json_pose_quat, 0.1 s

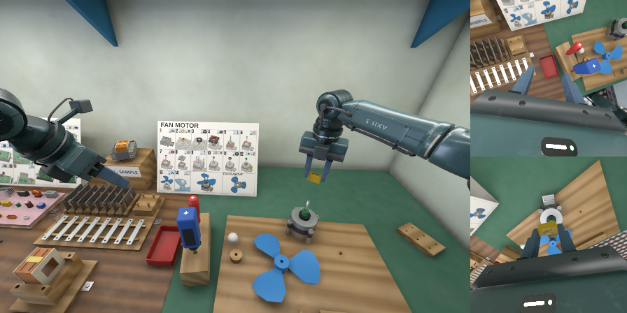R 586 -206 228, -1 0 -100, -44 -90 0, 35. L 446 288 312, 44 -25 -86, -50 -86 0, 56. Base. Camera 118 4 584, 84 4 -54, 5 -100 0
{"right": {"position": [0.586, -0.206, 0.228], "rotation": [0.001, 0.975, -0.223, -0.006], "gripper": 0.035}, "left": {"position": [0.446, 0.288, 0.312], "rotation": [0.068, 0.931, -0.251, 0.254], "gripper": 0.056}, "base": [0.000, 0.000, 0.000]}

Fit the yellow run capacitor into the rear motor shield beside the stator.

{"right": {"position": [0.602, -0.219, 0.205], "rotation": [0.003, 0.966, -0.257, 0.000], "gripper": 0.029}}
